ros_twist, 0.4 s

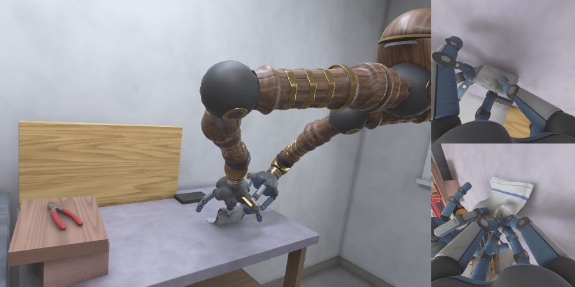R 578 243 955, -5 73 -68, -71 -50 -49, 1, tips 0 -9 180, 10 -1 180, -2 11 179, -14 4 179. L 567 336 950, 39 -30 -87, -67 56 -49, 0, tips 0 -1 178, 116 0 177, -1 -19 181, -115 0 177. Camera -236 1004 1385, 80 -57 -16, -56 -82 11

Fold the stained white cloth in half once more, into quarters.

right_twist: {linear: {x: -0.034, y: -0.002, z: -0.046}, angular: {x: 0.00, y: 0.00, z: 0.00}}
right_gripper: {position: 0.000}
right_thumb: {thumb_x: 0.000, thumb_y: 0.000, thumb_z: 0.000}
right_index: {index_x: 0.000, index_y: 0.000, index_z: 0.000}
right_middle: {middle_x: 0.000, middle_y: 0.000, middle_z: 0.000}
right_ring: {ring_x: 0.000, ring_y: 0.000, ring_z: 0.000}
left_twist: {linear: {x: -0.046, y: 0.003, z: -0.046}, angular: {x: -0.21, y: -0.24, z: 0.03}}
left_gripper: {position: 0.000}
left_thumb: {thumb_x: 0.000, thumb_y: 0.000, thumb_z: 0.000}
left_index: {index_x: 0.000, index_y: 0.000, index_z: 0.000}
left_middle: {middle_x: 0.000, middle_y: 0.000, middle_z: 0.000}
left_ring: {ring_x: 0.000, ring_y: 0.000, ring_z: 0.000}
